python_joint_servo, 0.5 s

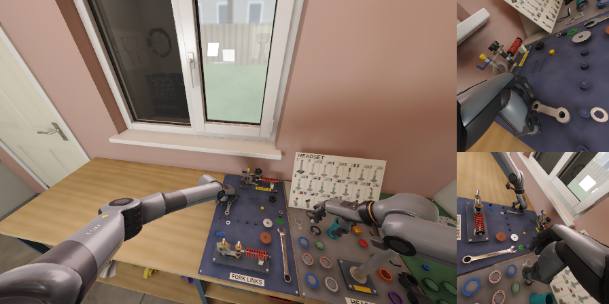R joints 112 106 -140 136 75 -21 9, 459 -273 230, 0 0 -100, 76 65 1, 39, tips 17 19 124, 26 74 125, 6 75 125, -15 74 121. L joints 51 33 -72 64 74 -30 -11, 657 87 15, 0 -1 -100, -67 75 -1, 15, tips 17 -24 108, 26 -69 109, 6 -44 75, -13 -40 66. Torso joints 764. Base. Camera 137 13 730, 81 12 -58, 15 -99 0
right.servo_j([1.950, 1.858, -2.438, 2.376, 1.318, -0.365, 0.164])
right.gripper.move(0.039)
right.move_thumb(0.017, 0.019, 0.124)
right.move_index(0.026, 0.074, 0.125)
right.move_middle(0.006, 0.075, 0.125)
right.move_ring(-0.015, 0.074, 0.121)
left.servo_j([0.892, 0.572, -1.251, 1.124, 1.300, -0.529, -0.196])
left.gripper.move(0.015)
left.move_thumb(0.017, -0.024, 0.108)
left.move_index(0.026, -0.069, 0.109)
left.move_middle(0.006, -0.044, 0.075)
left.move_ring(-0.013, -0.040, 0.066)
torso.move(0.764)
base.move(0.000, 0.000, 0.000)

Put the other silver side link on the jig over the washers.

right.move_index(0.027, 0.075, 0.125)
right.move_middle(0.006, 0.074, 0.125)
left.servo_j([0.882, 0.534, -1.251, 1.062, 1.323, -0.510, -0.244])
left.gripper.move(0.016)
left.move_thumb(0.018, -0.024, 0.108)
left.move_middle(0.006, -0.044, 0.074)
